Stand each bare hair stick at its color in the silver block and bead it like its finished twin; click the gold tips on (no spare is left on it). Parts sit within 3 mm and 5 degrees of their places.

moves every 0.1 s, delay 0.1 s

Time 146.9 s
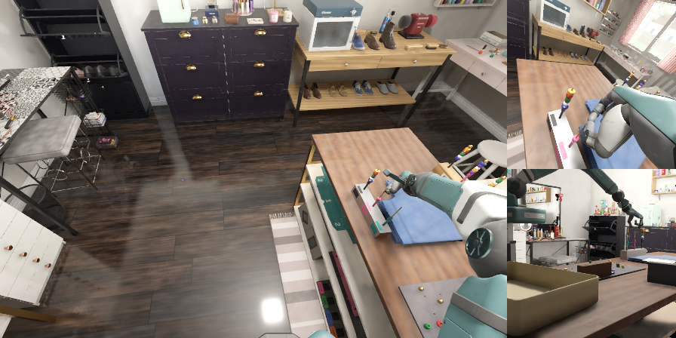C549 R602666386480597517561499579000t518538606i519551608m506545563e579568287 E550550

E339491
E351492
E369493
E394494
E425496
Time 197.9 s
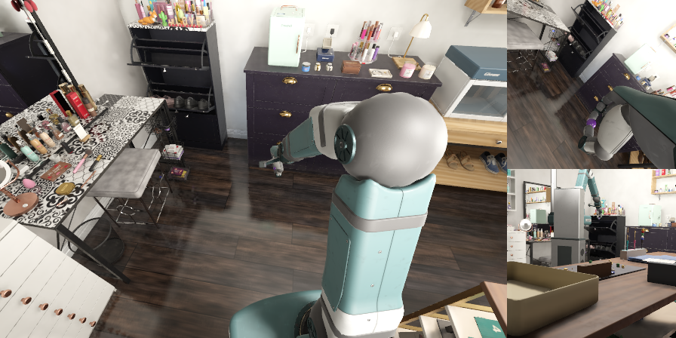C546 R521647389500600500489500599005t517530605i518556608m507544567e535536295 E492547

B433501487
B431501485
B429501485
B427501484
B426501484
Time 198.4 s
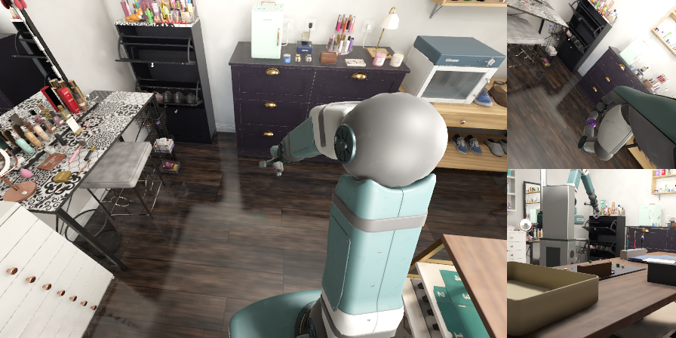C546 R521647388500600500489500599005t517530605i518556608m507544567e535536294 E492547

B425501484
B425501484
B424501483
B424501483
B425501483
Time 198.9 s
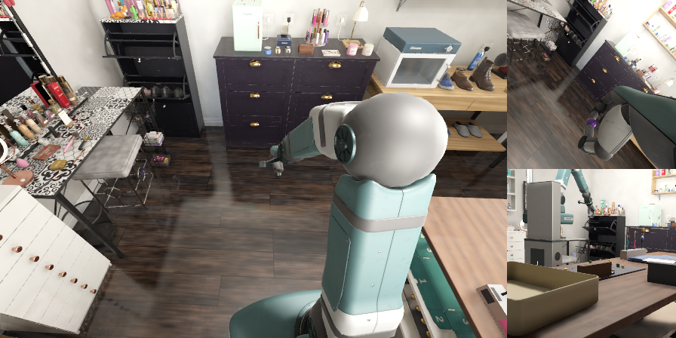C546 R521647388500600500489500599005t517530605i518556608m507544567e535536299 E492547

B426501483
B426501484
B427501484
B429501484
B431501485
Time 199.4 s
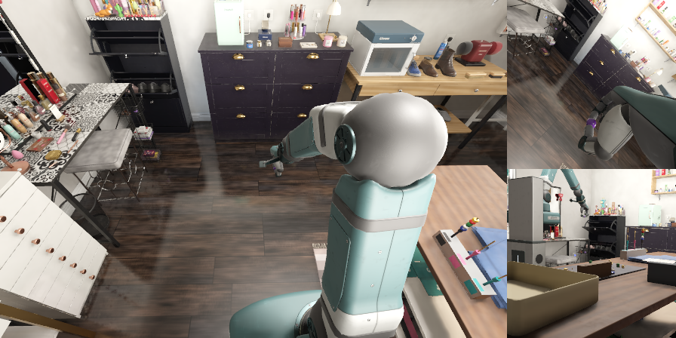C546 R521647389500600500489500599005t517530605i518556608m507544567e535536295 E492547

B432501485
B434501486
B437501486
B440501487
B443501488
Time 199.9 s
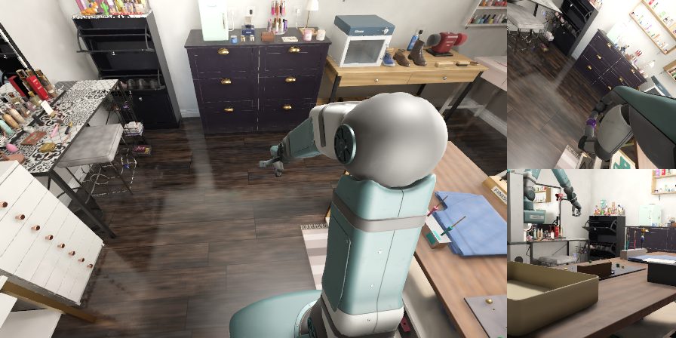C546 R521647389500600500489500599005t517530605i518556608m507544567e535536295 E492547

B446501489
B449501490
B453501490
B457501492
B461501493
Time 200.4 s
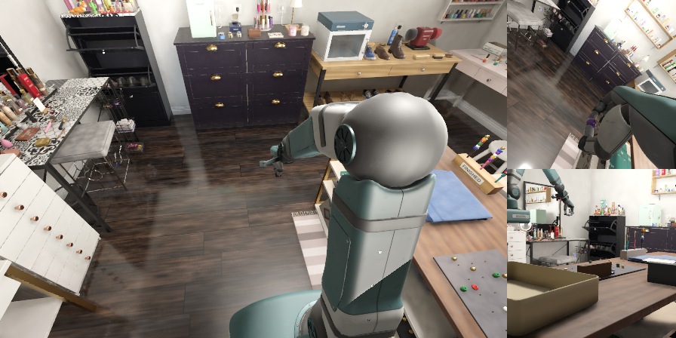C546 R521647389500600500489500599005t517530605i518556608m507544567e535536295 E492547

B465500494
B469500494
B474500494
B478500494
B483500496
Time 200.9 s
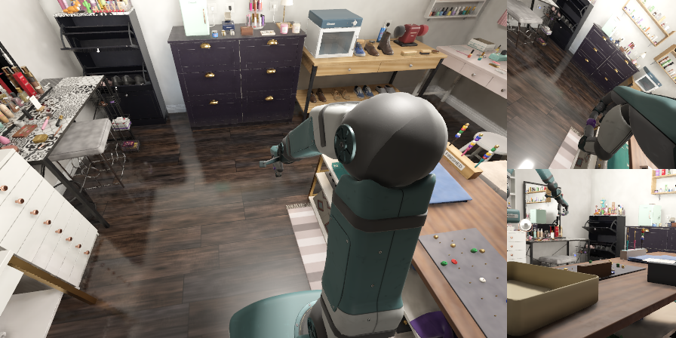C546 R521647389500600500489500599005t517530605i518556608m507544567e535536295 E492547

B487500497
B492500497
hold
hold
hold
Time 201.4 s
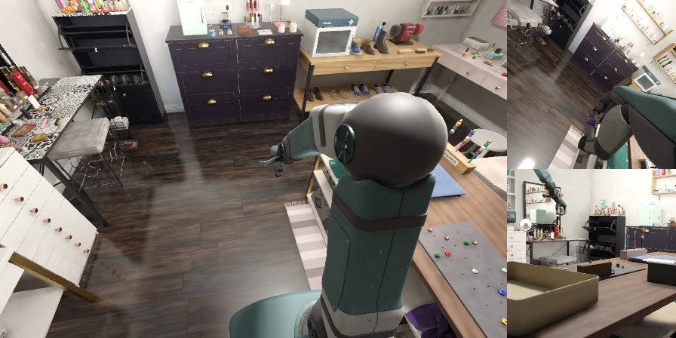C546 R521647389500600500489500599005t517530605i518556608m507544567e535536295 E492547

Rt500501501i501497498
hold
hold
hold
B500500499
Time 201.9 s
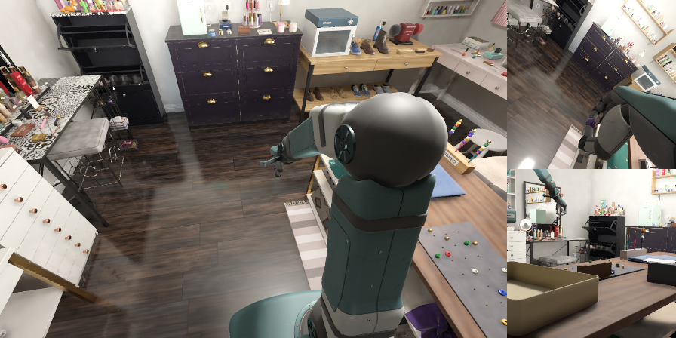C546 R521647388500600500489500599005t517530607i519556608m507544567e535536294 E492547

B502500494
B504500487
B506500478
B508500471
R501500500 B511500464
